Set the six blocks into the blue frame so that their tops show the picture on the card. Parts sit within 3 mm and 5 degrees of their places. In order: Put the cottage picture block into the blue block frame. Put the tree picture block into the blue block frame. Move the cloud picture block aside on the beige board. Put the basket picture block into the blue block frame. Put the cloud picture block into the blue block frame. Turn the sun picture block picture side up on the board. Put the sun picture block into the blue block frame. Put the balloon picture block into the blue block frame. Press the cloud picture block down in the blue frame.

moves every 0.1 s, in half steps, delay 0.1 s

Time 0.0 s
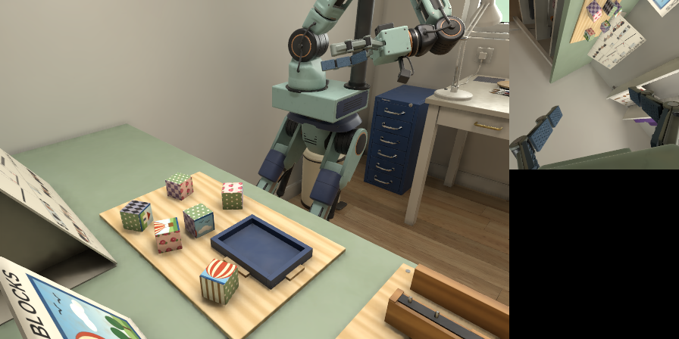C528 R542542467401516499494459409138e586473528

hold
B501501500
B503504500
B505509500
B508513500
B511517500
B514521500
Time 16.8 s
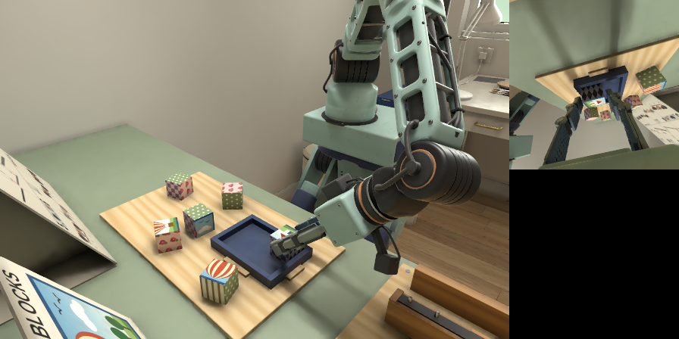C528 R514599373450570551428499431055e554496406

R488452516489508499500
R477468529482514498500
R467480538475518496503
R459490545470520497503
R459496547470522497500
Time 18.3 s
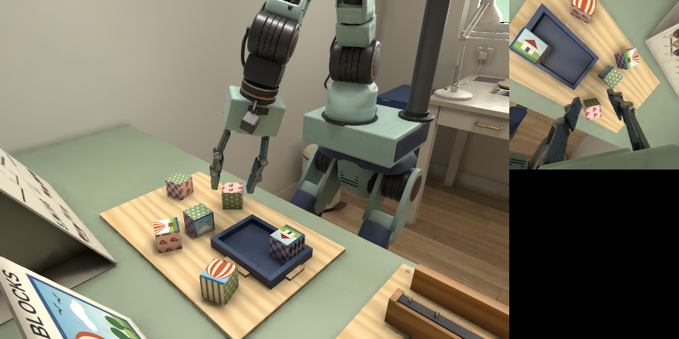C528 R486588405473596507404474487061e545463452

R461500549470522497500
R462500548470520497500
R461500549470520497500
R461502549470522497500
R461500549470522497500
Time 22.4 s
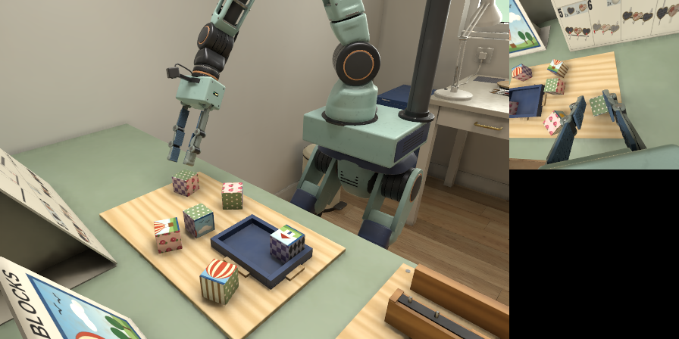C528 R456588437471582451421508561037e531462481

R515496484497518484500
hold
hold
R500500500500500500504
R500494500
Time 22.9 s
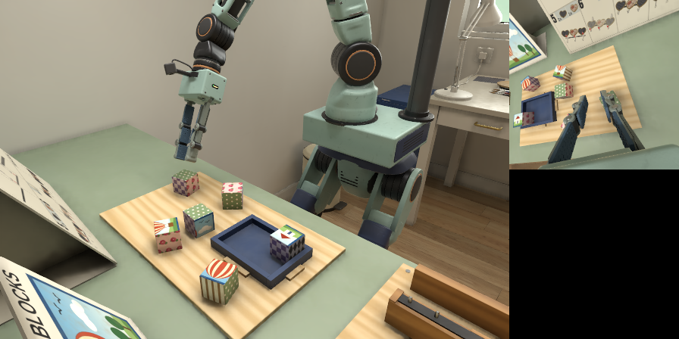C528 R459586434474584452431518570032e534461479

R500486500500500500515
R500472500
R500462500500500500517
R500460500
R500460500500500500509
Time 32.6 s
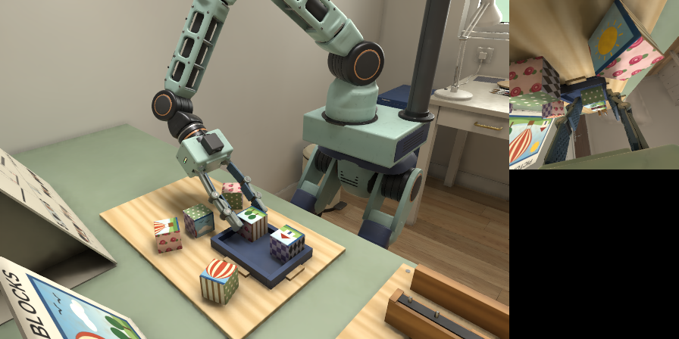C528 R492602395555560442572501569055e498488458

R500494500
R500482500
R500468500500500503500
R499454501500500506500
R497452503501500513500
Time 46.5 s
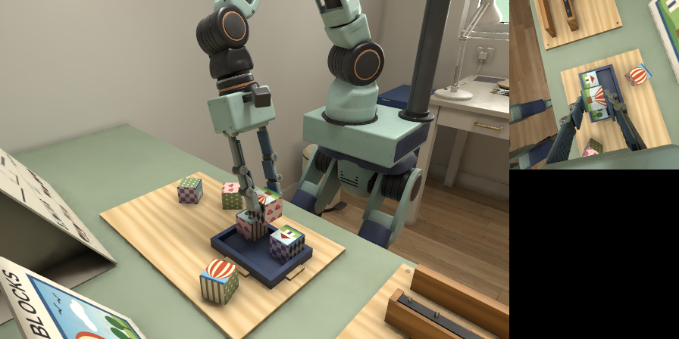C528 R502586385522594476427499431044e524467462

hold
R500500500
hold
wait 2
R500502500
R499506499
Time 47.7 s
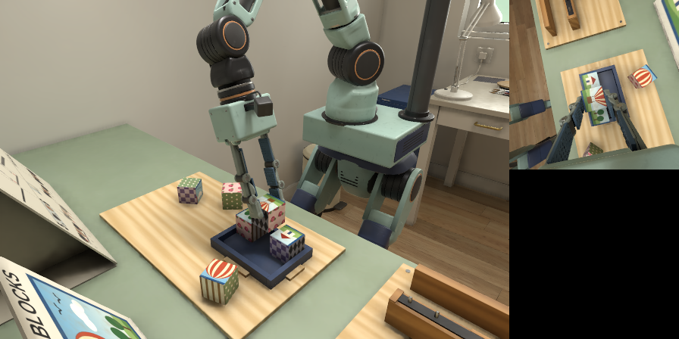C528 R502589385523594475428500431044e522469461

R500510500
R500512500
R500512500
R500512500
R500510500
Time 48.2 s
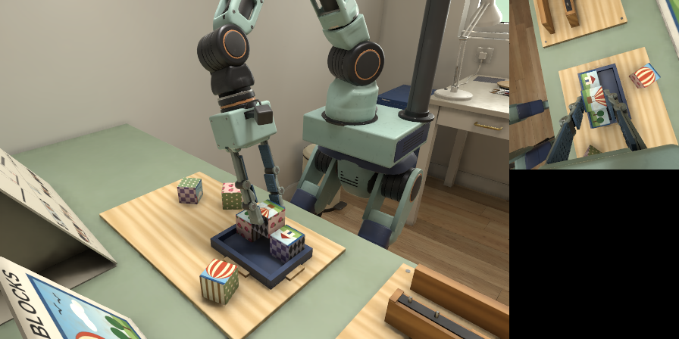C528 R502592385523594476428500431044e520470460

R500510500
R501510501
R501512501
R500512500
R500510500
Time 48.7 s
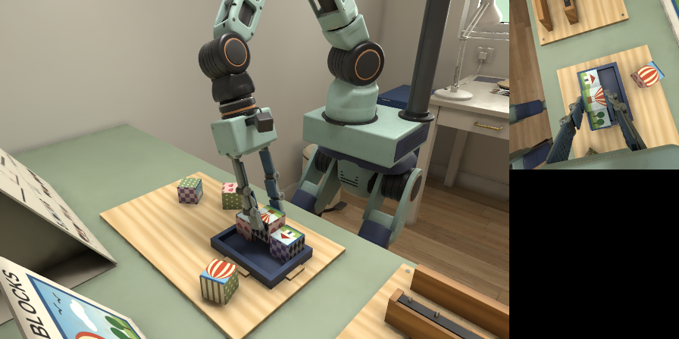C528 R502596385523594475428500431044e518471459

R500510500
R500510500
R500510500
R500512500
R501512501
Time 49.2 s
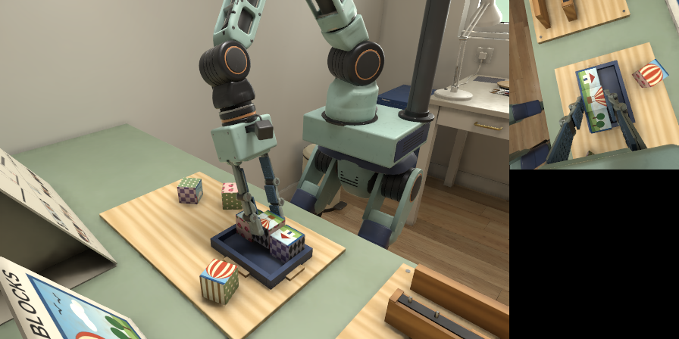C528 R502598385523594476428500431044e517472458

R501510501
R501508501
R501508501
hold
R501502501
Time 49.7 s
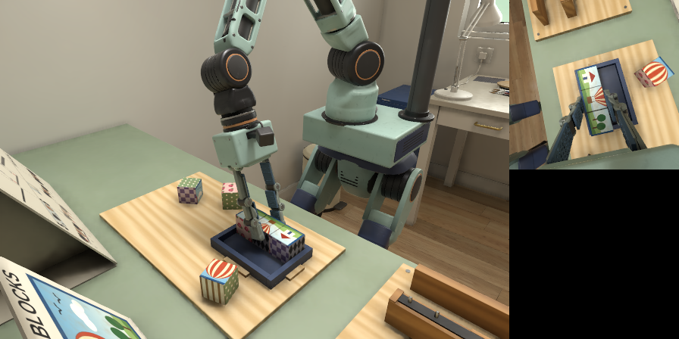C528 R502601385523594475428499431044e515474458

hold
hold
R500502500500500500511
hold
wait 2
R500496500
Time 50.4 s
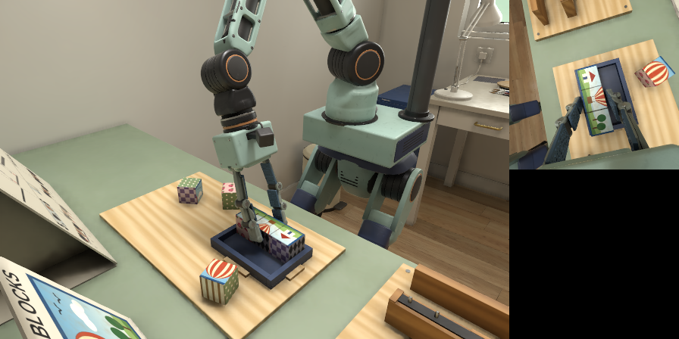C528 R502601385523594475428499431055e515474458

R500486500
R500472500
R497454503500498506500
R497446508499498511500
R492458518499496520500
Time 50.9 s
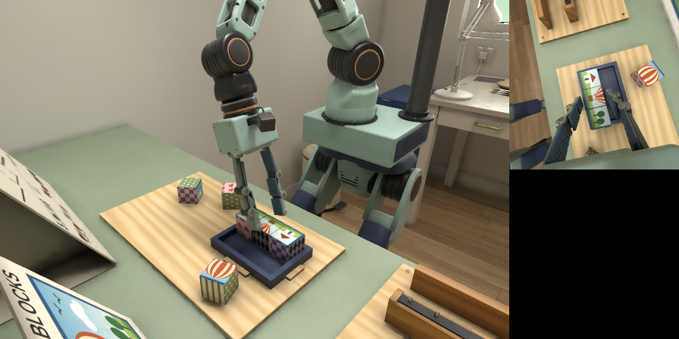C528 R502593385520595475428497431055e519471460

R485478525501494528503
R479490530501492534500
R477496534502492536500
R477500537504490534500
R475500536505488536500
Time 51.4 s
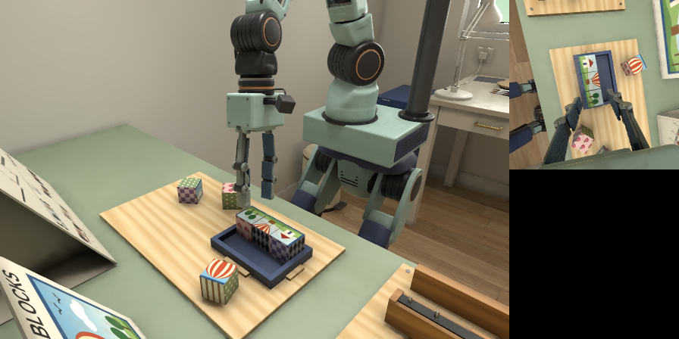C528 R497589393494597476436478426058e535462464

R475500536507486534500
R475500536510486532500
R475502536512484532503
R476502533514484530500
R475502536518486529500
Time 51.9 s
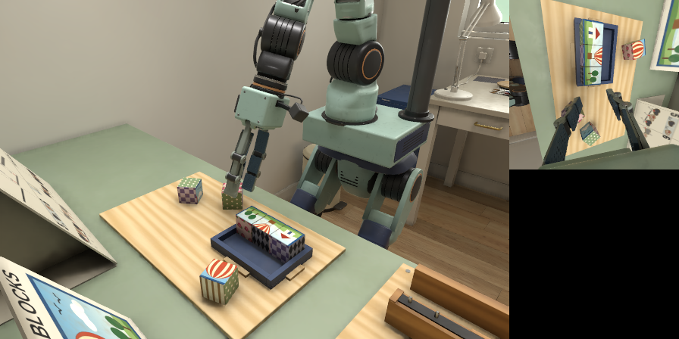C528 R490589403468593480457467416060e546459465

R475500536520486528500
R474500534521488529500
R473502535522490531500
R473502533524492530500
R473502533524496530500
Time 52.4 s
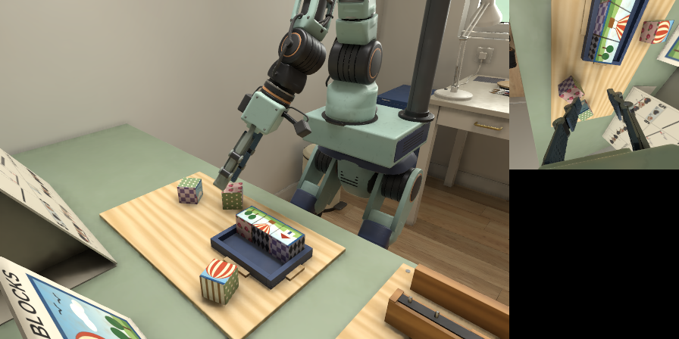C528 R483590412445583492475475407061e549460461

R473504533524498530500
R474504531523498528500
R474504531523500528500
R474506534524500530500
R474508531523502528500
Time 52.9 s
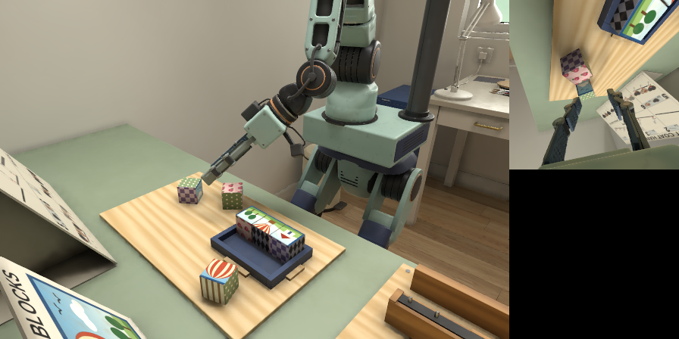C528 R476590421425565507482490402061e545464450

R477510526520502525500
R482512516513502518500
R488512508508502512500
R496506504
hold
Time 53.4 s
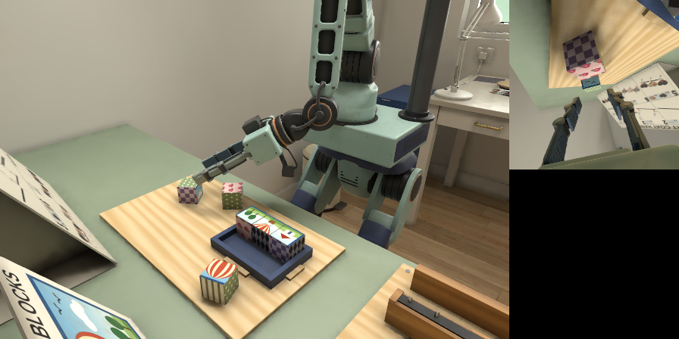C528 R471593426415550516481499402061e539473434

hold
hold
hold
R494512503
R489526502
R481540503
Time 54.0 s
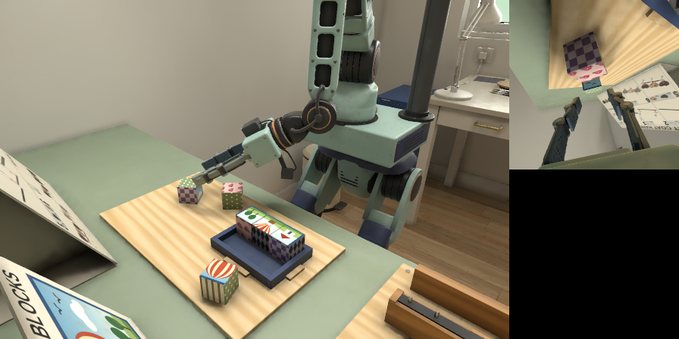C528 R470595426415550516481499402061e538474433

R477548504
R480542505
R487530504500500500471
R494514503
R497506500
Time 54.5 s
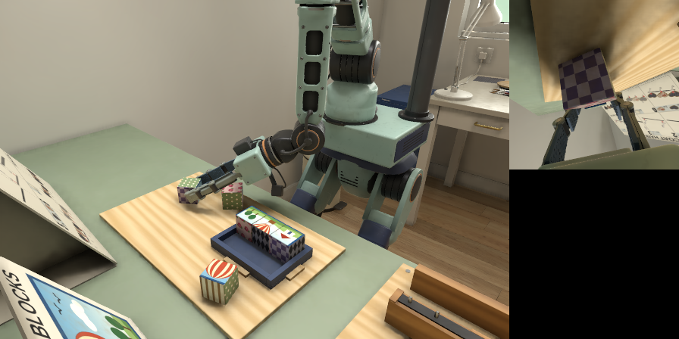C528 R465605427415549516481500402059e531483425

hold
hold
hold
hold
R500490500
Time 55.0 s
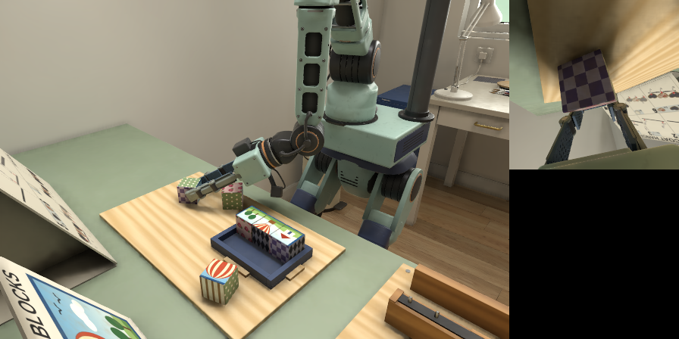C528 R465605427415549516481500402044e531484424

R500472500
R499446501500498494500
R499428501503496489500
R502426496504492480500
R506440489506490473500
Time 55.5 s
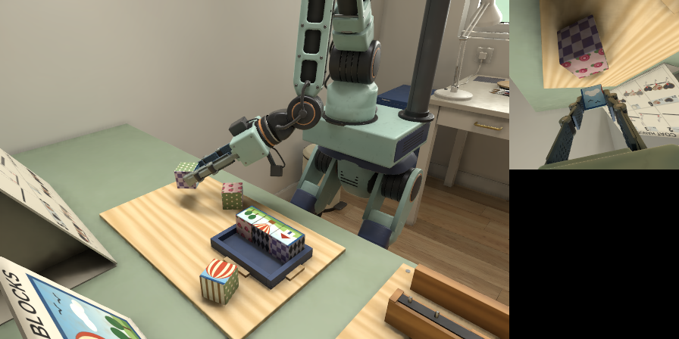C528 R465593427418555515483502401044e536473435

R510462478507486469500
R514484468507484466500
R517492466506482468500
R517492466506480468500
R516494467504478469500
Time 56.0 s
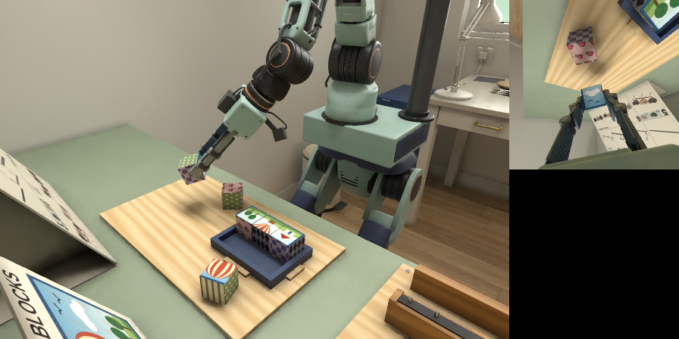C528 R469586420436576509499511401044e545462455

R515496465504478469500
R516496467506476471500
R516496467506474473500
R516498467507476472500
R515498465510476472500
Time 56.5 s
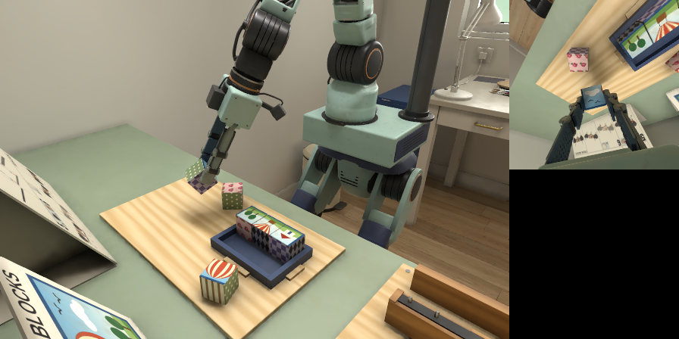C528 R473584411458591502524514404044e543461460

R516500464511476471500
R518500463513478470500
R518500463513482470500
R515500463516484470500
R515500463516484470500
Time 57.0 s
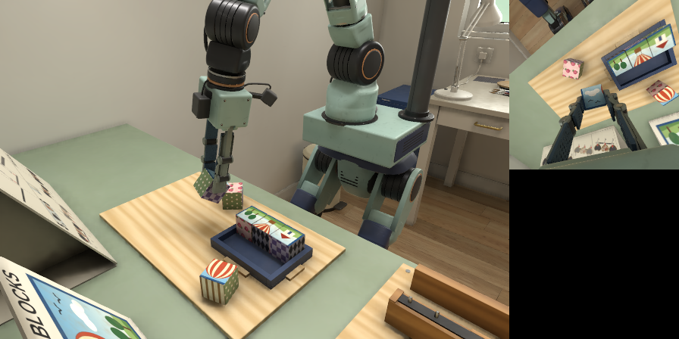C528 R478584400487599510548515414044e529467454

R515500463514486468500
R515500463514486468500
R515502463514488468500
R515502463513488467500
R513504461513490467500
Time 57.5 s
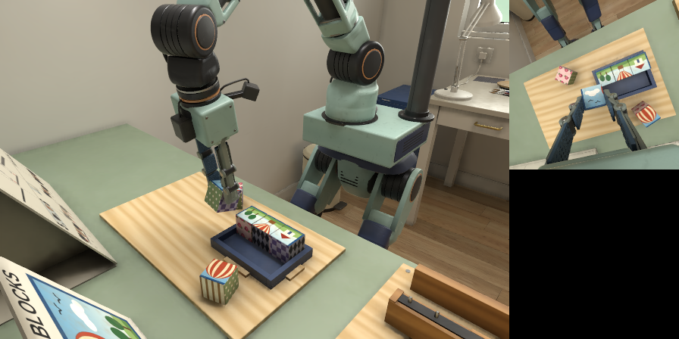C528 R482584391513597523561510422044e517478444

R513506464512490468500
R512510468511490471500
R507512481508494479500
R506510489504498486500
R503506495
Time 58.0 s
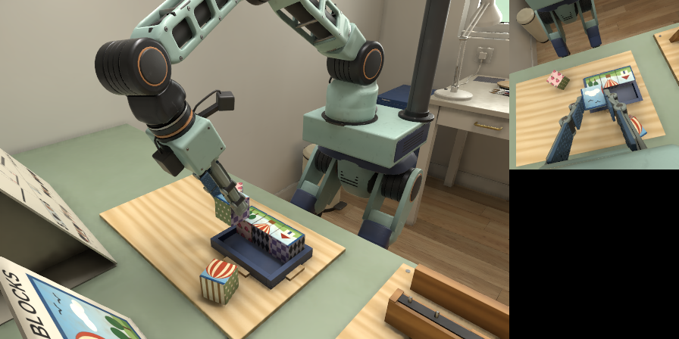C528 R485586383534588534569501428044e505498431

hold
hold
hold
hold
R499506499503498500500
R499514496
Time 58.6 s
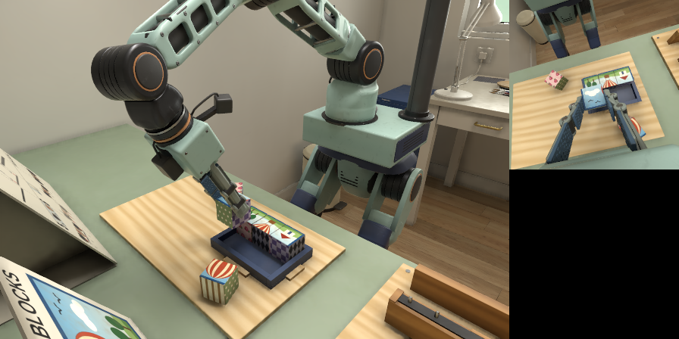C528 R485586382535587534569500428044e505500430

R499522496
R499528499
R501534501
R504536504
R503534503
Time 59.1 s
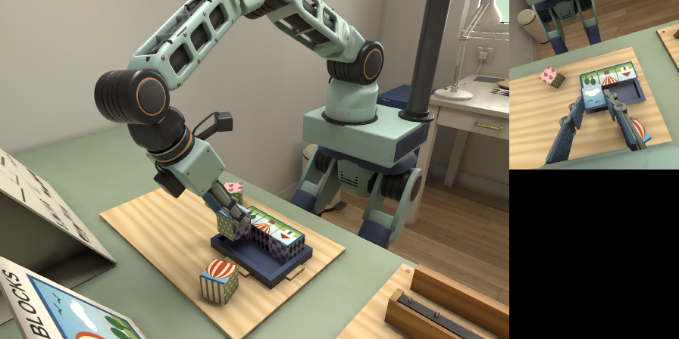C528 R485594382535587535570501428044e503503428

R501528501
R499524501
R496516504
R496510501
R497506500
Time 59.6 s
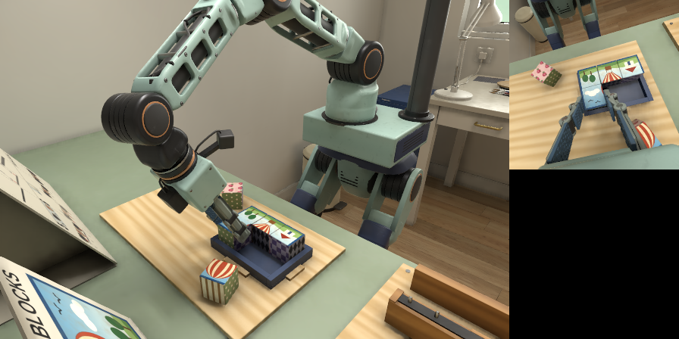C528 R485601383535587535569501428044e502506427

R500504500
hold
hold
R500500500
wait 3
R500500500500500500511
hold
hold
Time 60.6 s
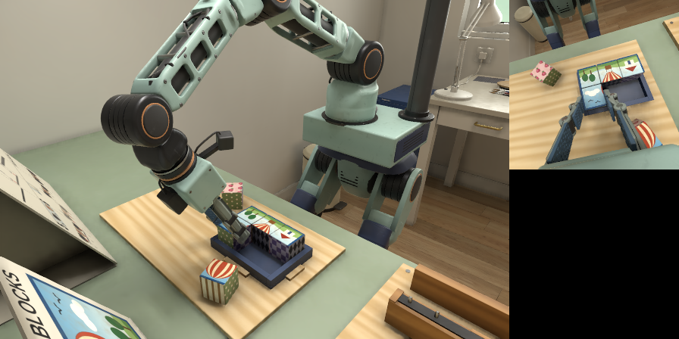C528 R485601382535587535569501428048e502506427

hold
R500496500
R500488500
R499474501500502500500
R498456504500504500500
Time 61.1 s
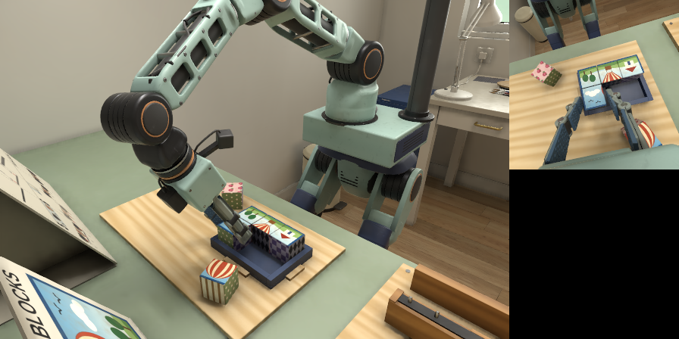C528 R485600383535587535569501428055e502506428

R496448514499510499503
R491460529499520496500
R486476545500528492500
R484492554502532490500
R483500559502534490503
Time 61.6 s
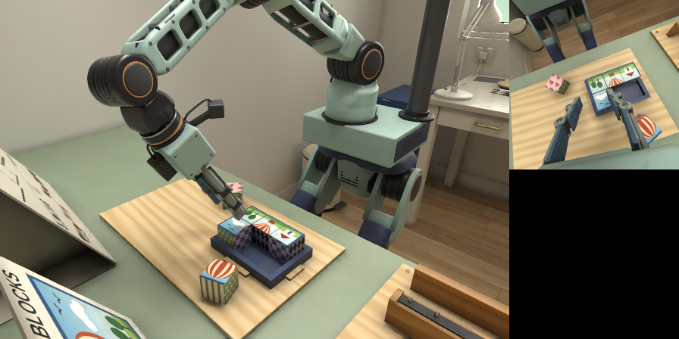C528 R483589390544585528556498417058e500498438

R483500561502534490500
R481500563503532489500
R483502561503532489500
R481502560505532488500
R483502561505534488500
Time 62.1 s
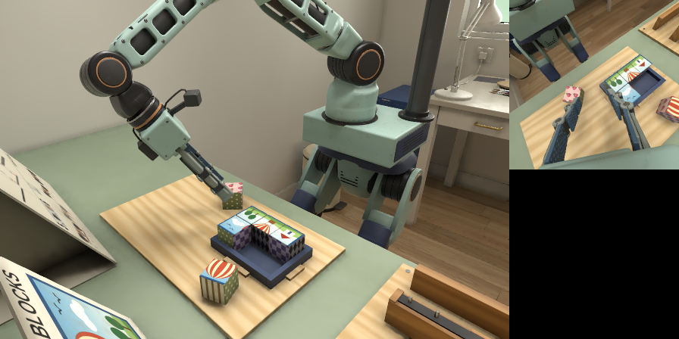C528 R478590405557581515530496405061e495496449

R484504557504530486500
R487508552506528486500
R492512539506524489500
R499514525503516492500
R501510513503508495500
